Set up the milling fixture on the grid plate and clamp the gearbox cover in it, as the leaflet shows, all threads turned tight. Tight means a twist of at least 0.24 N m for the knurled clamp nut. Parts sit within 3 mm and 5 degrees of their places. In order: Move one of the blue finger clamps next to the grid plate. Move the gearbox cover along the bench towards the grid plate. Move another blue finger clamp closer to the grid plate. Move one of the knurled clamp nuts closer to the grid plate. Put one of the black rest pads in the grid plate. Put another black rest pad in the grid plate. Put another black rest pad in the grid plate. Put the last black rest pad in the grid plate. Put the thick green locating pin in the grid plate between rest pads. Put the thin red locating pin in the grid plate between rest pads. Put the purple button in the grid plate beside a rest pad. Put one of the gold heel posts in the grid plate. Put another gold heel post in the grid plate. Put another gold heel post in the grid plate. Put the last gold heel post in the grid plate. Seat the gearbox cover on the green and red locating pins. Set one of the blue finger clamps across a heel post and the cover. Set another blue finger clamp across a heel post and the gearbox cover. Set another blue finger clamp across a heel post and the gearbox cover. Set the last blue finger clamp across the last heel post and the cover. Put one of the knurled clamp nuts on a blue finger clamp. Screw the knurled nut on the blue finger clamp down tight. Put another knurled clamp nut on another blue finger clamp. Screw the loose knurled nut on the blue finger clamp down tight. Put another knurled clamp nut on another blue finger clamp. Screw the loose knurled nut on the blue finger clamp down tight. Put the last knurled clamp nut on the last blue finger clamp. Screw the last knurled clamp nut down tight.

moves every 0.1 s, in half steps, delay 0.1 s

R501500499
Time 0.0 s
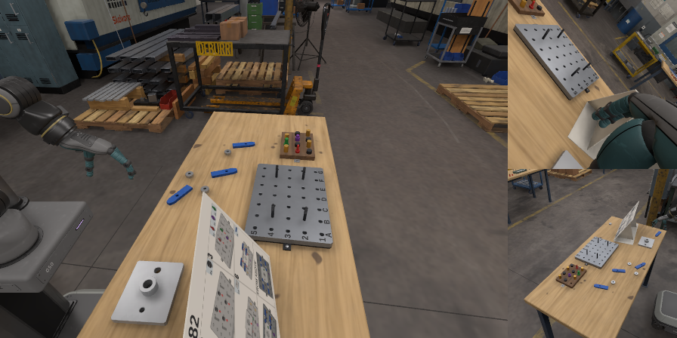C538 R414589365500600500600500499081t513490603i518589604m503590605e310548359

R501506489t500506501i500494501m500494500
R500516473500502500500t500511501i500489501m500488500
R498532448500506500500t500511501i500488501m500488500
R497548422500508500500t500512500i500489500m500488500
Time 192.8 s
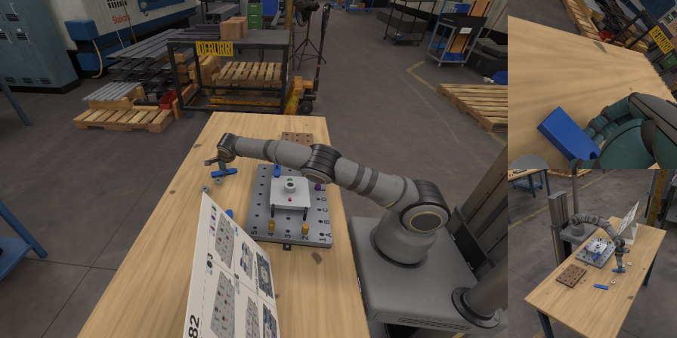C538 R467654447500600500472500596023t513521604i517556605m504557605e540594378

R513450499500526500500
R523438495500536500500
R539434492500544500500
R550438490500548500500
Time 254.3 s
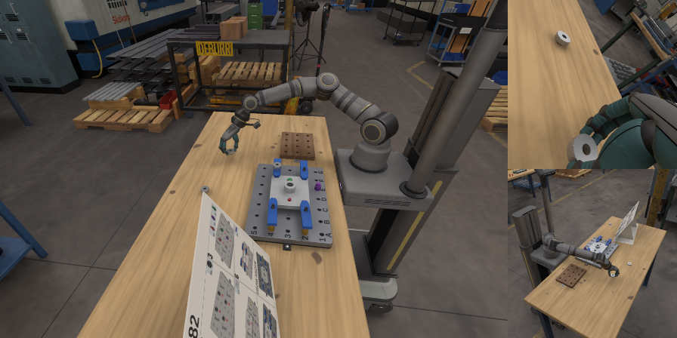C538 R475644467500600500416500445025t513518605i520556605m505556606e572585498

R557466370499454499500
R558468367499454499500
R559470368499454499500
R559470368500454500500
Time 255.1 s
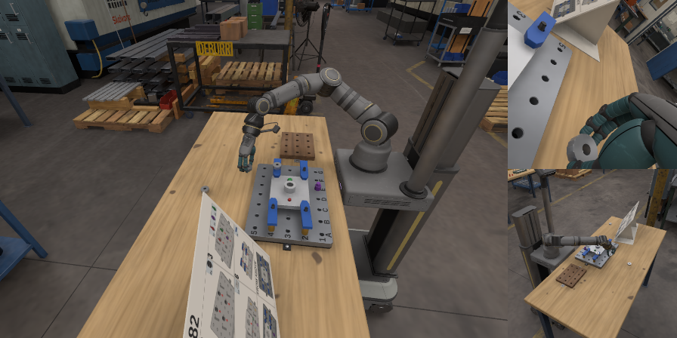C538 R493634426500600500453500412025t513518605i520556605m505556606e569581491

R557470370499454499500
R557472370499454501500
R556478371499454501500
R553488382500458500500
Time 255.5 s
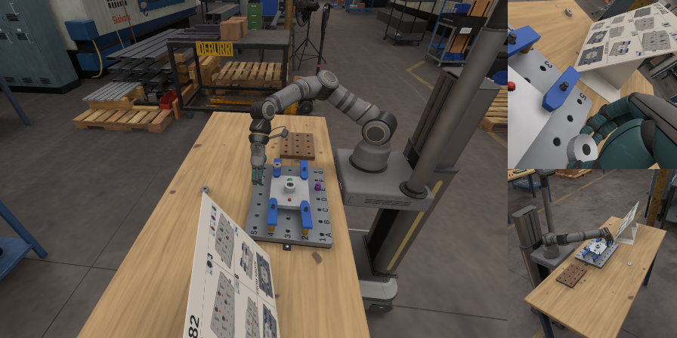C538 R503629404500600500478500402025t513518605i520556605m505556606e564581483

R546500399499464499500
R532516431499474499500
R519526458499484501500
R508524485500492500500e489520491
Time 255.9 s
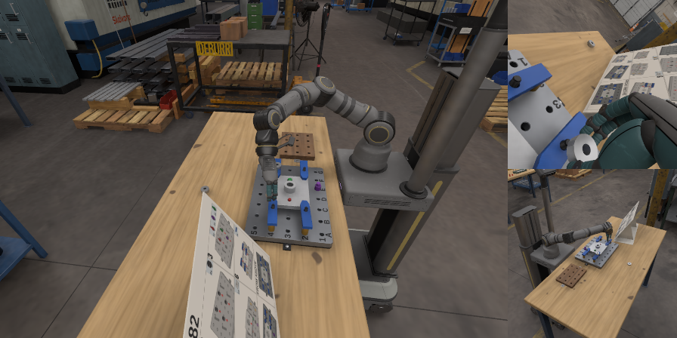C538 R511630385500600500501500400025t513518605i520556605m505556606e558584471

hold
R500504500
hold
hold
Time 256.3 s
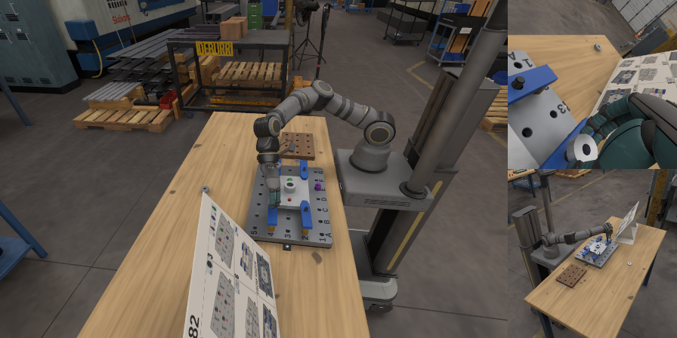C538 R512632384500600500504500400025t513518605i520556605m505556606e557586471

hold
hold
hold
R500498503
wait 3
R503498503
R503500503t500512497i498495499m500495498
R501504501
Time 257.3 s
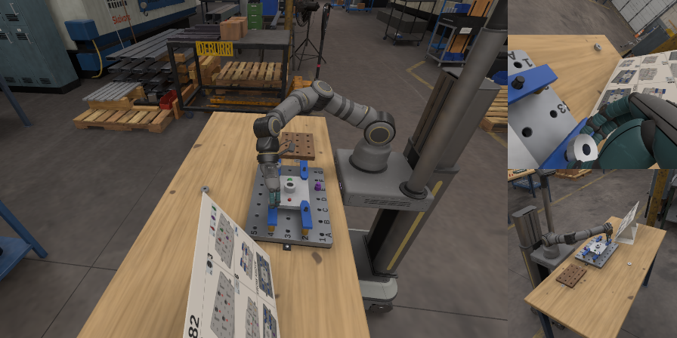C538 R512632384500600500504500400025t513518605i520556605m505556606e557586471

R501510501
R500512500
R501512501
R500508503
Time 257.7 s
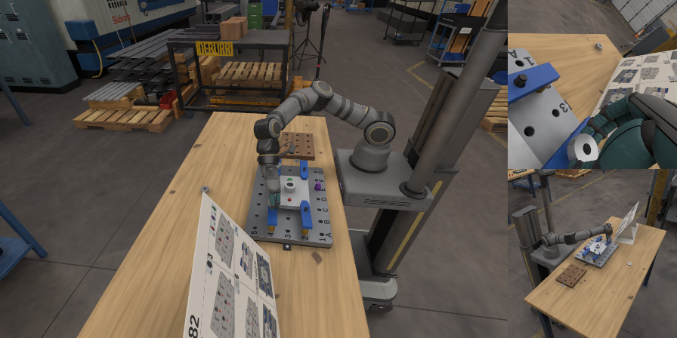C538 R512634384500600500503500400026t513519604i519557605m505556606e557586471

hold
R500500503
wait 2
Rt500505499i500497499m500497499
Rt500501500i500500501m500500501
Rt500499500i500501500m500501500
Rt500498500i500501500m500502500
Rt500498500i500502499m500502499
Rt500497500i500503500m500503500
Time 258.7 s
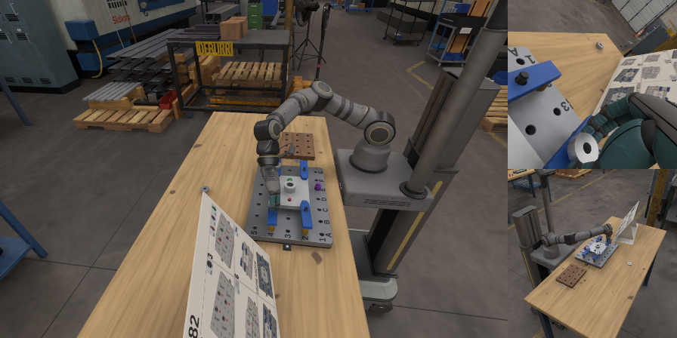C538 R512635384500600500503500400030t513517604i520560606m506559606e557586471

Rt500495500i500507500m500507500
Rt500497500m500506500
Ri500503499
hold
R500500494
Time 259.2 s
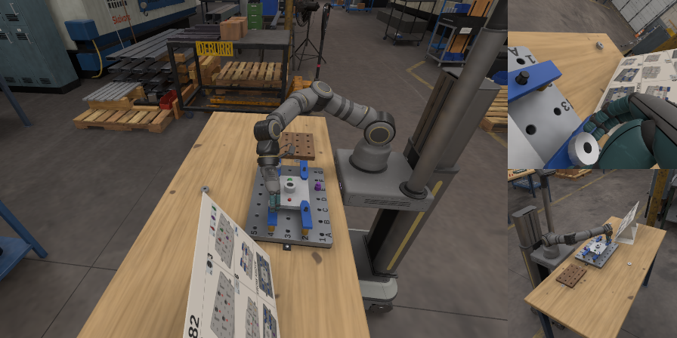C538 R512635384500600500503500400040t513513604i520565605m506566606e557587471

R499500484
R508500476
R522500477
R531500472
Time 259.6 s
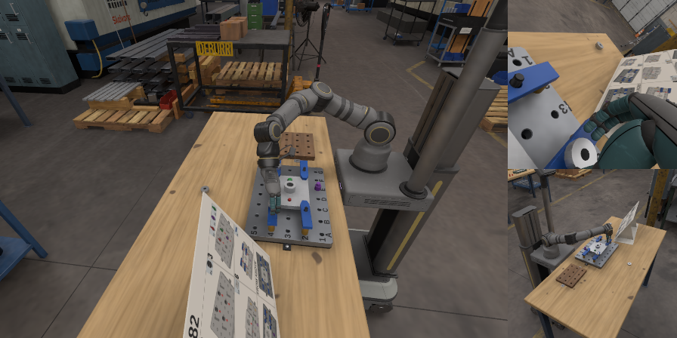C538 R512635381500600500503500400043t512510604i520565605m506566606e557587469

R526500457499500501500
R507500448t502509500
R481500450t500511500
R459500467t496512500
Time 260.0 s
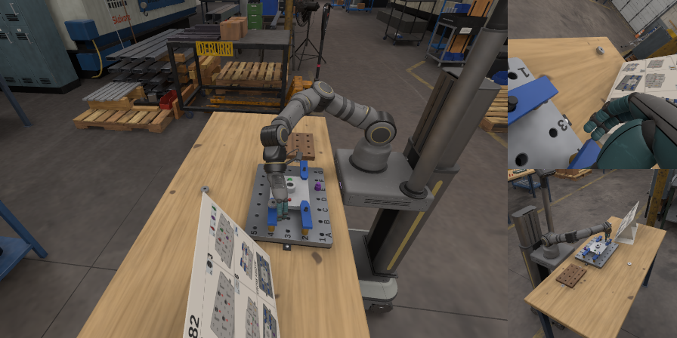C538 R516635374500600500503500400043t519510605i520565605m506566606e556586464

R448500496t493509499
R455500525t493505499
R472500547t495501500
R495498554t497498500
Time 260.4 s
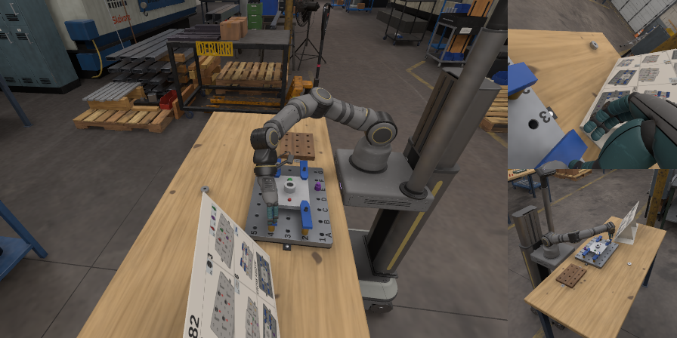C538 R508635375500600500503500400032t511521604i520565605m506566606e555588461

R519500550t499495501
R538500533t501492501e515484549
R551500508t504491501e512486535
R549498480t508494501
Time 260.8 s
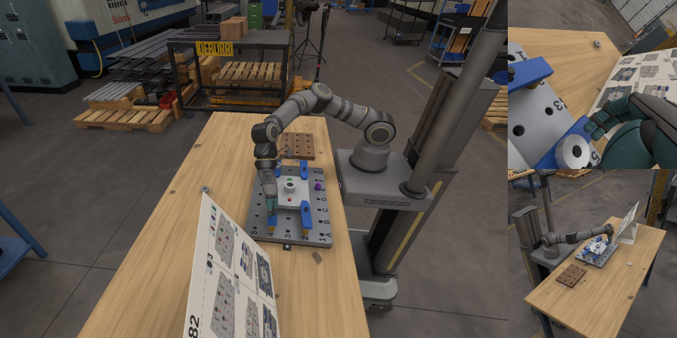C538 R511635381499600500503500400038t505515604i520565605m506566606e556587468

R535498455t510499501
R511498444t510505501
R484500447t506511500
R462500467t500514500
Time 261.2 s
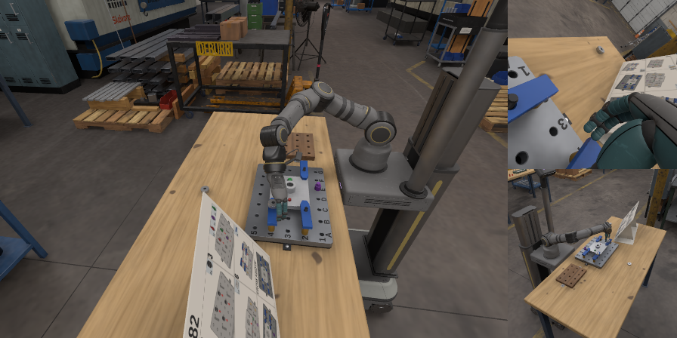C538 R516635375500600500503500400050t519503605i520565605m506566606e556586467

R449500495t496512499
R454502523
R468502545t493501500
R493502555t492496501
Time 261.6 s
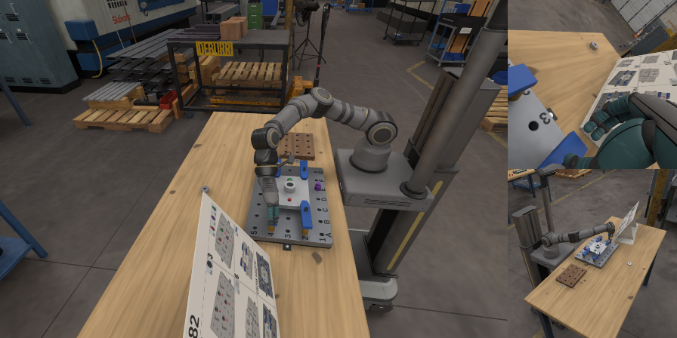C538 R509635373500600500503500400030t519523603i520565605m506566606e555588461

R517502555t493490502
R539502537t497485502
R552500510t502485502
R549500480t507490501
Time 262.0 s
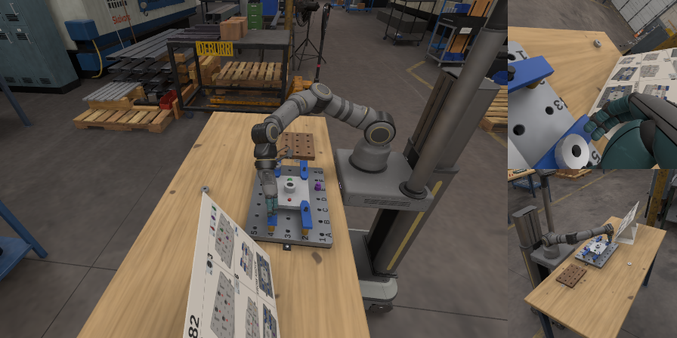C538 R511636381499600500503500400038t505515604i520565605m506566606e556587468

R533498456t509496501
R510500445t509503500
R484500447t506509500
R463500466t501514500
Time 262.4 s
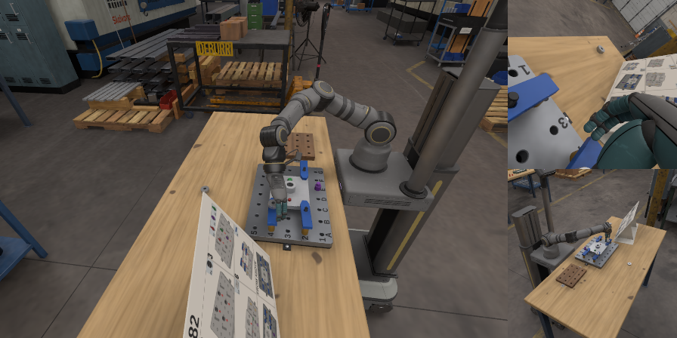C538 R515636374500600500503500400051t520502604i520565605m506566606e556585464

R449500492t496514500e485530468
R452500522t491510500
R467502546t490504500
R492502556t490498500
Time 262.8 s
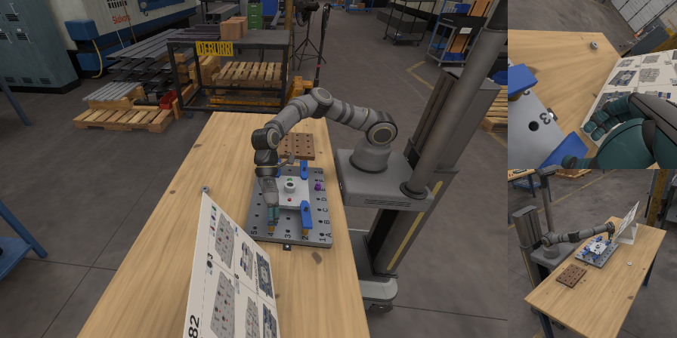C538 R509635374500600500503500400030t517523603i520565605m506566606e554589461

R517502555t493493501
R531502540t497488502
R527500524t502488502
Rt506491501
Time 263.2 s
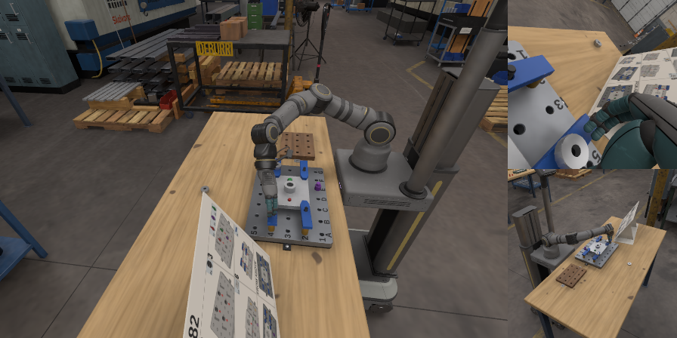C538 R510636381500600500503500400037t505516604i520565605m506566606e556587468

Rt506495501
Rt505498500
Rt502502500
R503500500t501504500
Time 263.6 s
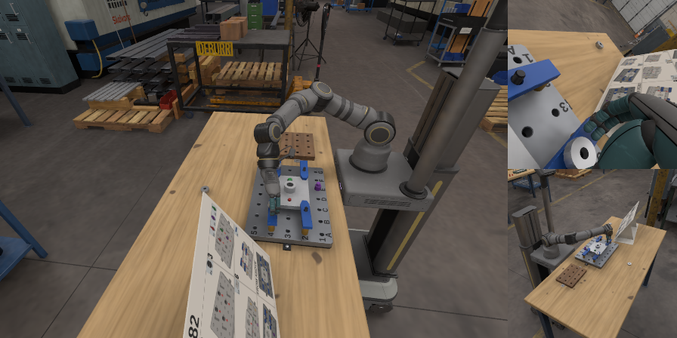C538 R512636382500600500504500400044t512509605i520565605m506566606e557587470

R516500491
R531500480
R532500463
R521498449t501506500
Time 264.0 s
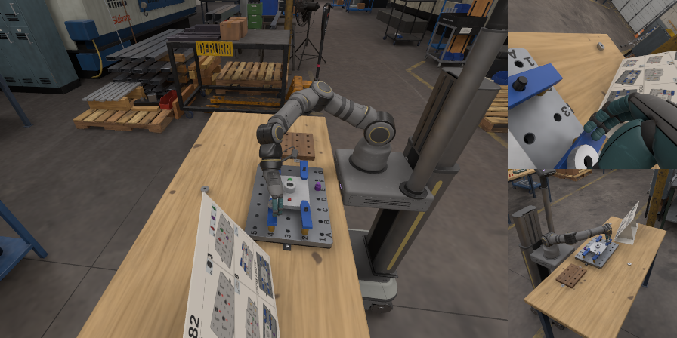C538 R515636380500600500503500400047t512506605i520565605m506566606e557585469

R497500446t501509500
R474500453t498511499
R456500478500500500500t495510499
R450502502t494506499
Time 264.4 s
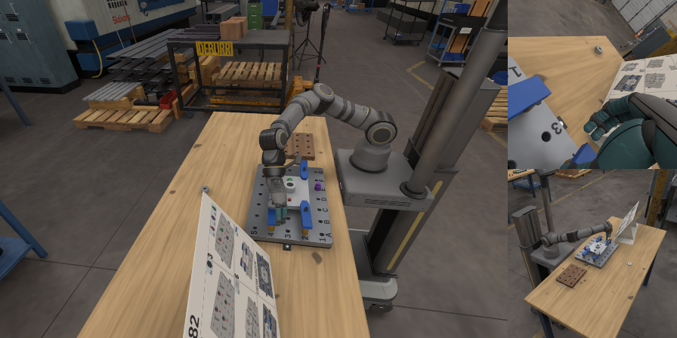C538 R514636372500600500503500400038t517515604i520565605m506566606e556586463

R459500529t495502499
R477500546t497499500
R500498554t498497500e505500547
R522500551t500495501
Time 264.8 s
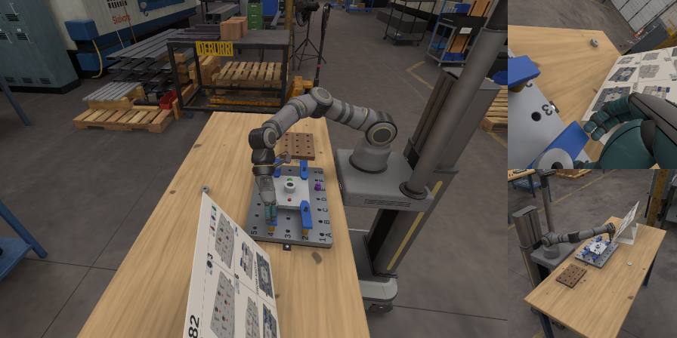C538 R508636376500600500503500400032t510521603i520565605m506566606e555589461

R539500532t502493501
R551498508t505493501
R548498478t508495501
R539498459t510500501
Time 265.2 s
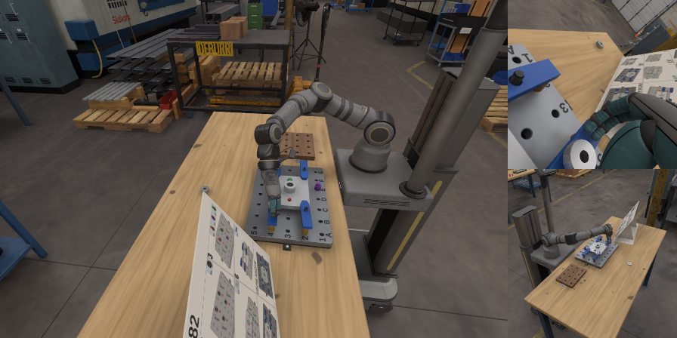C538 R514636381500600500503500400047t507506604i520565605m506566606e557586469

R529498460t509506501
R522498477t505510500
R511496512t501510500
R494496541t498504500
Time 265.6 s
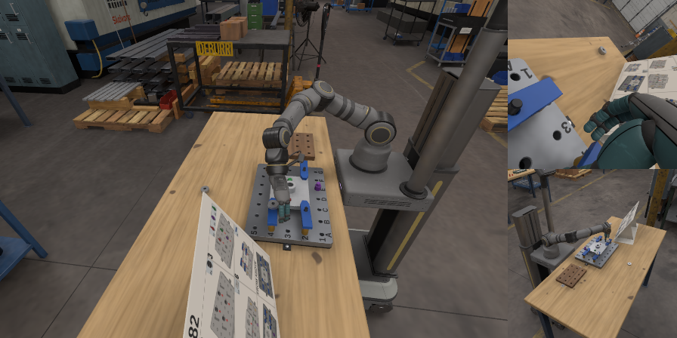C538 R518636376500600500503500400042t516511605i520565605m506566606e557585467

R473498551t497501500
R458500543t497499500
R465500527
hold
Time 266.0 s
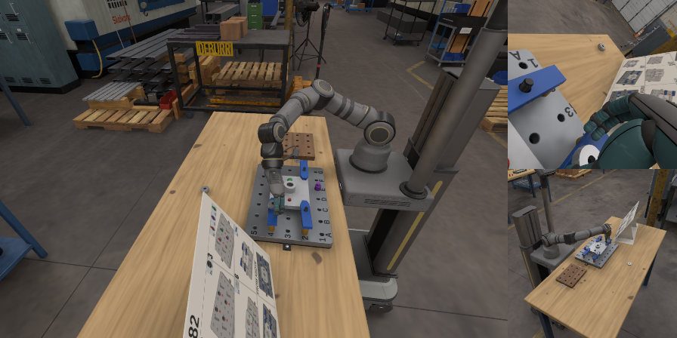C538 R513636383500600500503500400040t513513605i520565605m506566606e557586471

R494500505
hold
hold
R499498501500458500500
R500498500500416500500
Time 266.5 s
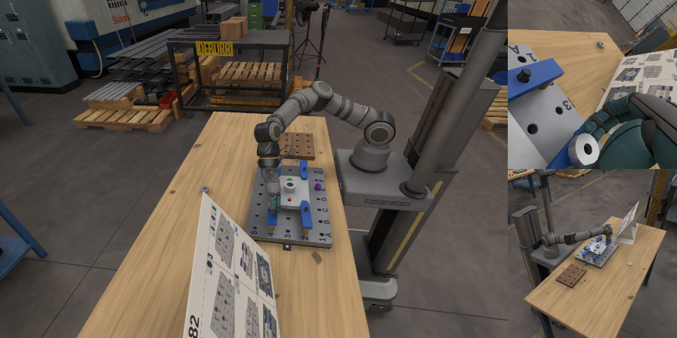C538 R512636384500600500503500400040t513513605i520565605m506566606e557586471

R500500500500382500500
R501500501500376500500
R504500502499408499500
R506500503
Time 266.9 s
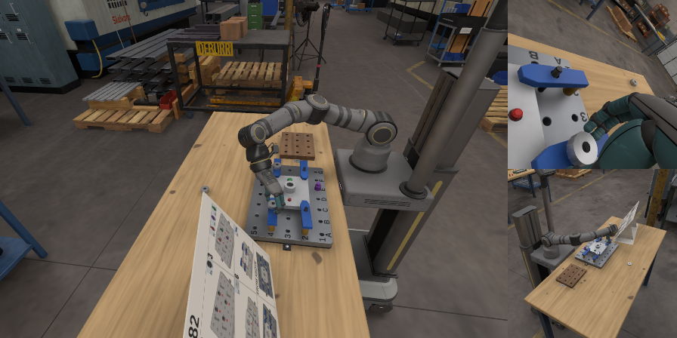C538 R512636383500600500562500421040t513513605i520565605m506566606e552597451

hold
hold
hold
hold
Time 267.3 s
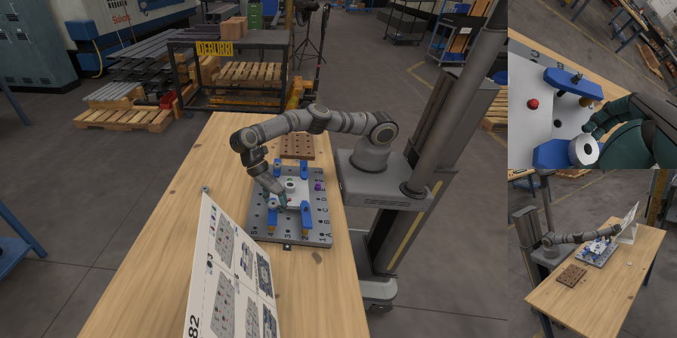C538 R512636384500600500572499430040t513513605i520565605m506566606e552598448

Rt500505500i500496501m500494500
hold
Rm500494500
Rt499504500i500494500m500494500
Rt499500500i500494500m500494500
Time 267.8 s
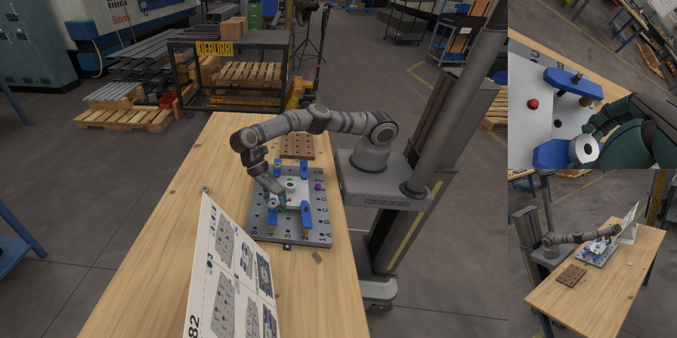C538 R512636384500600500572500430032t513517605i519562606m506560606e552598448

Ri500494500m500494500
Ri500494500m500499499
Rt500509499i500496499m500495498
Rt502525493i499489496m499488495
Rt504538484i498483493m499481491
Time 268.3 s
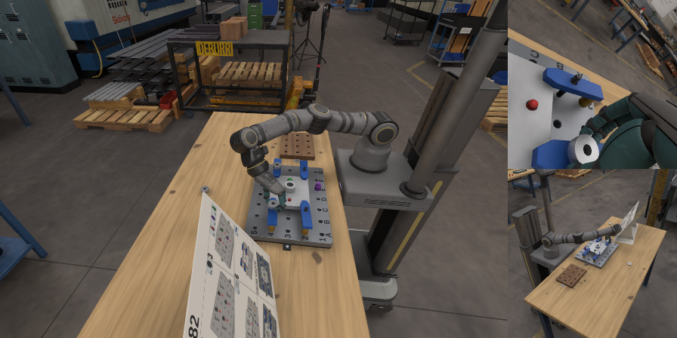C538 R512636384500600500572500430026t513518605i520556606m506557606e552598448

R499498501500516500500t503532487i498485494m499483492
R500498500500546500500t502528489i498486495m499485493e498488566
R500498500500574500500
R499498501500590500500t503532487i497484494m499483492
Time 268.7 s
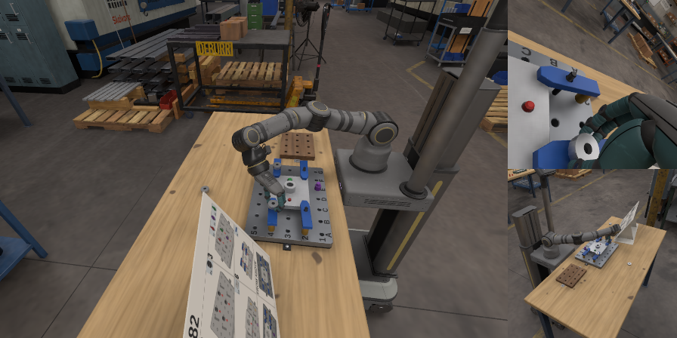C538 R512636384500600500561500421023t513520604i521555605m506556605e552597452

R499498501499596501500t504535484i496482493m499481491
R499498501499596501500t505538482i496481492m499480490e533442581
R499498501497596500500
R499498501499598499500
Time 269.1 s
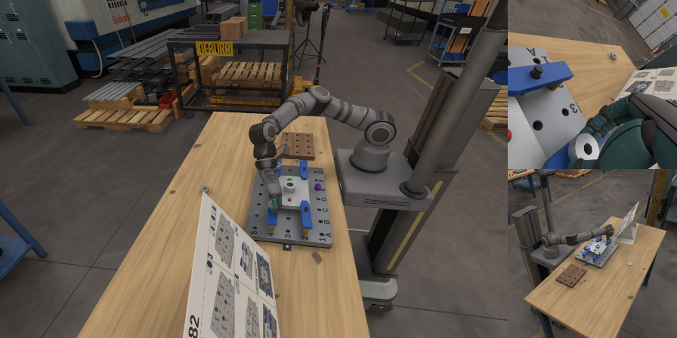C538 R512636383500600500505500400024t513519604i520555605m510556605e557587470

R499498501499598499500
R500498503500598500500
R500500503500596500500t505536484i498484494m494482492
R500500503500596500500t504530489i498487496m495485494
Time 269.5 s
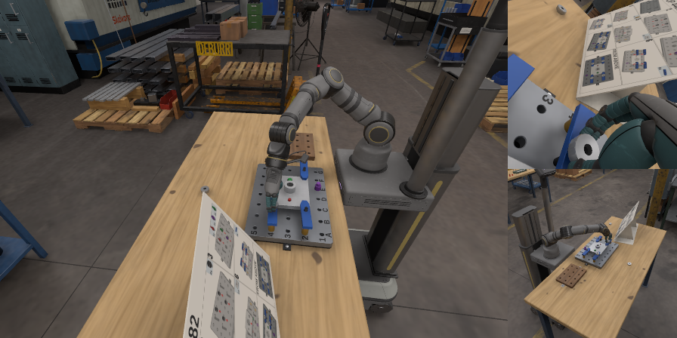C538 R512637383500600501457501410023t512519604i520554605m509556605e564574471

R500500503500596500500t505529489i498488496
R497500503499598501500t505530488i498486495e574438403
R498498504499598501500t505534485i498484494m499482492
R498498504499598501500t505537483i498482493m498480491
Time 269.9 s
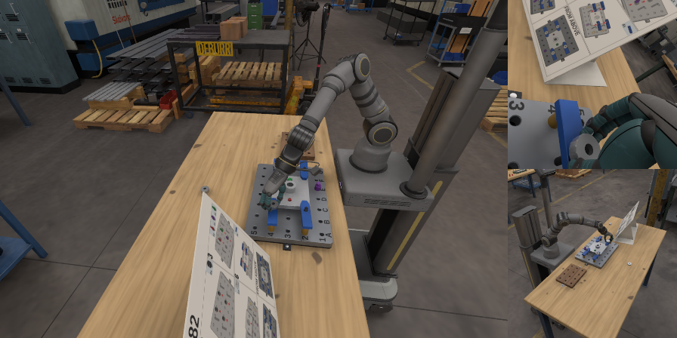C538 R512637383501600501416501446023t514520604i520555605m506556605e578559456

R500498503499598501500t504538481i497481492m498480490
R500498503500598500500
R499498501500598500500i497480492m503484492
R497498503501598501500
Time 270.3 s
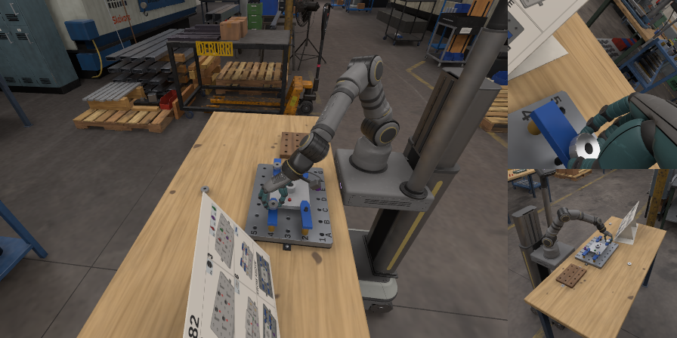C538 R512637384501600500400501498021t514521604i519556605m500553604e582557445

R498498504501598501500
R499498501501598501500
R500498503500588500500
R500498503500574500500
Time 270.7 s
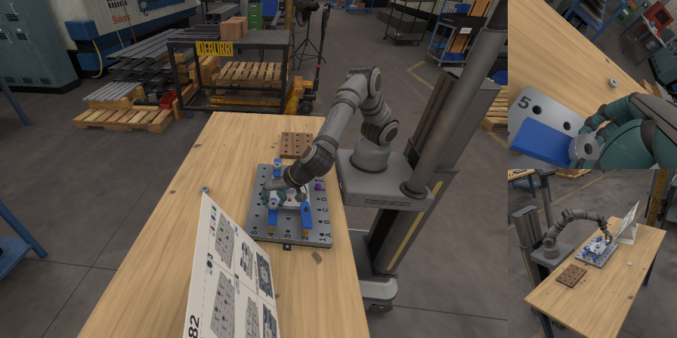C538 R512637384500600500414500552022t511520604i522554605m503555605e579562435

R500498503500560500500t507538482m502481491
R500498503501552499500
R500498503499550499500
R499498501499548499500
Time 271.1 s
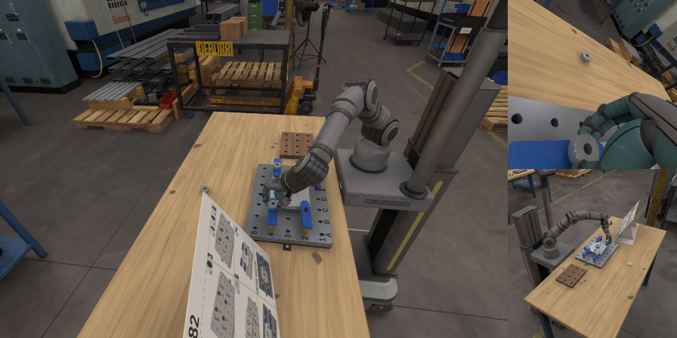C538 R512636384500600500441500581022t508520604i523554605m510556605e575571426

R501498501499548499500t512538481
R501498501500548500500
R501498501500540500500t516538482m494479490
R501498501500526500500
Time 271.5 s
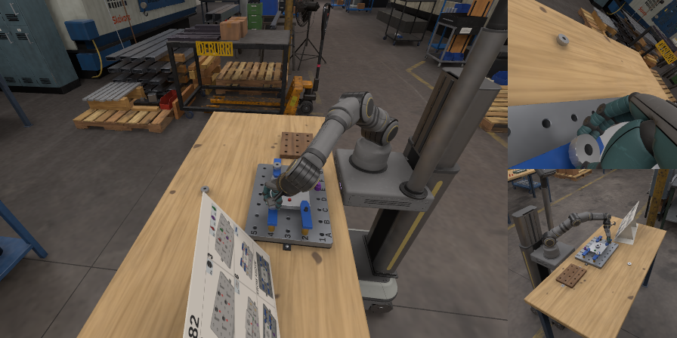C538 R512637384500600500462500592021t505521603i523553605m510556605e573576423

Rt517538481i494482492
R501498501499504499500
hold
hold
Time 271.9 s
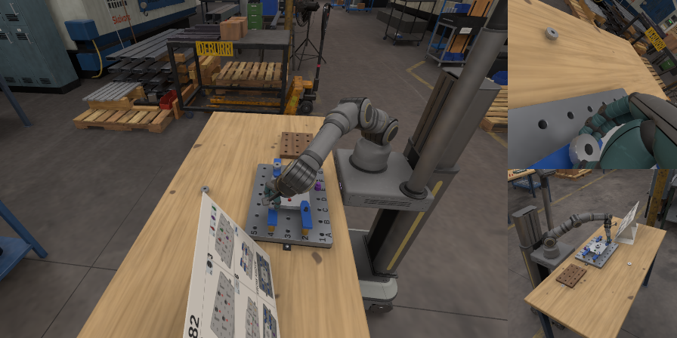C538 R512636384500600500469500595023t509520604i521555605m507556606e572579421

R501498501500512500500t515539480
R501498501500522500500
R500498503500522500500
R500498503
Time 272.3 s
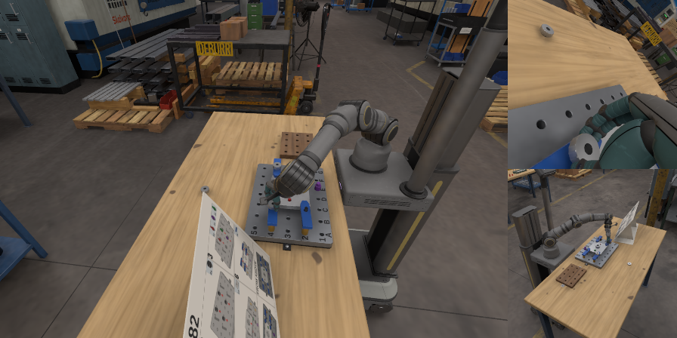C538 R512636384500600500475500597023t510520604i521555605m507556606e571581420

hold
Rt515539480i496479492
hold
hold
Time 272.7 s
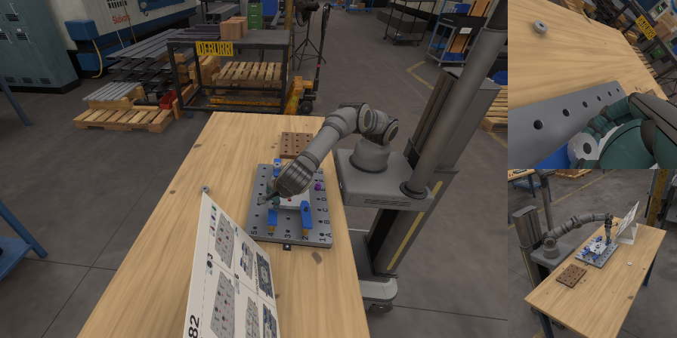C538 R512636384500600500478500598023t512520604i517556605m507556605e571583419

R499500501500500500500
hold
hold
hold
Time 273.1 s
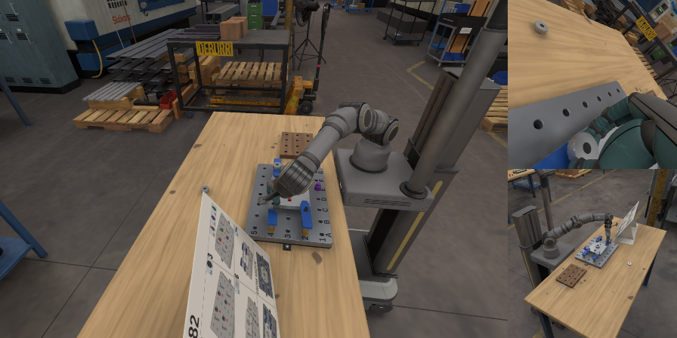C538 R512636384500600501477499597024t512520604i516556605m507555605e571583419

Rt509526491i501487496m498487495
Rt502505499i500498499m500498499
Rt500499500i500501500m500501500
Rt500499500i499501500m501501500
Rt501498500i499502500m500501500
Rt501498500i499502500m500502500
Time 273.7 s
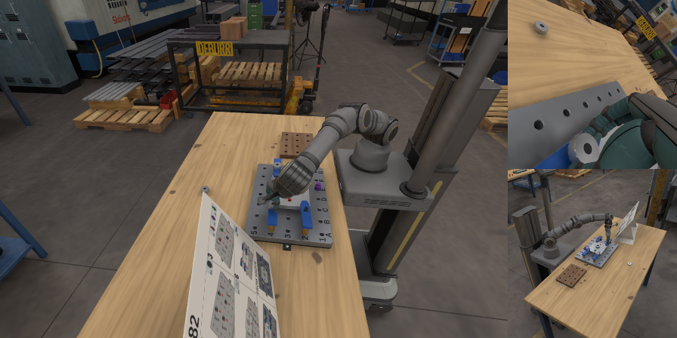C538 R512636384500600501478499598028t511517604i517558606m507558606e571583419

Rt501494500i500507500m500507500
Rt501491500i501511500m500511499
Rt501494500i502508500m499509499
hold
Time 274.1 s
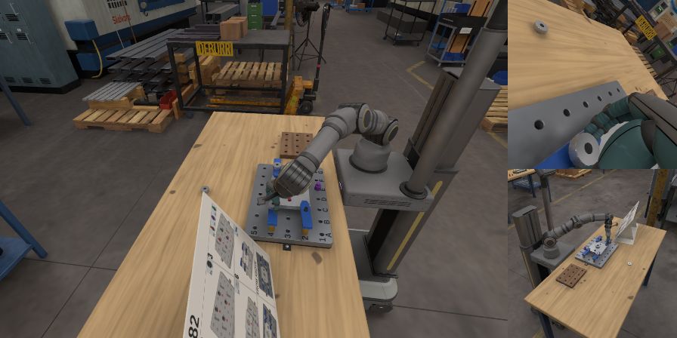C538 R512637384500600500478500598045t513510604i518568606m506568605e571583419

Ri502500500m499501500
hold
Ri501500500
Rt500501500
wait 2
R499498501499468499500
R499498501497432500500
